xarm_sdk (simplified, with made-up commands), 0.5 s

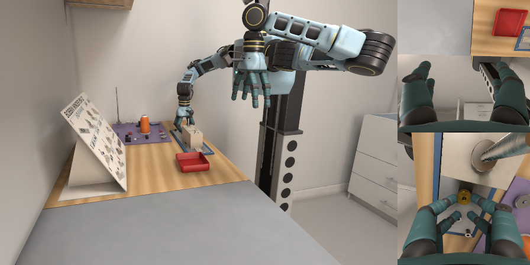R 330 -220 35, 0 0 -100, 97 22 0, 20, tips 18 -17 131, 19 19 131, -19 14 130, -19 -13 131. L 286 360 292, 0 0 -100, 0 -100 0, 112, tips 19 66 131, 19 -66 131, -19 -66 131, -19 66 131. Base. Camera 658 1001 406, -30 -91 -29, -95 31 2
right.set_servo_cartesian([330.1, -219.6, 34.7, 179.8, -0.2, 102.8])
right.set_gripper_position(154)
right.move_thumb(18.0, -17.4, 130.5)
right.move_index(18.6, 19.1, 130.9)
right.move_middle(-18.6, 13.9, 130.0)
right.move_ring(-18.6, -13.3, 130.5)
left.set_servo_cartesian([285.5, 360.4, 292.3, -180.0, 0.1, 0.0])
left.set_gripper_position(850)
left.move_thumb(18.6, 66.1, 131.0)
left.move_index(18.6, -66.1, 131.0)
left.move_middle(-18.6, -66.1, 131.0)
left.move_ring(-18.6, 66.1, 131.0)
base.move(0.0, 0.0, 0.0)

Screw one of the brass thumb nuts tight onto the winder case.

right.set_servo_cartesian([326.4, -220.6, 35.6, 179.9, -0.2, 89.4])
right.set_gripper_position(23)
right.move_thumb(18.6, 9.8, 116.9)
right.move_index(18.6, -21.2, 105.6)
right.move_middle(-18.6, -21.7, 107.8)
right.move_ring(-18.6, 21.3, 107.7)
left.set_servo_cartesian([285.6, 360.4, 292.3, -180.0, 0.1, 0.0])
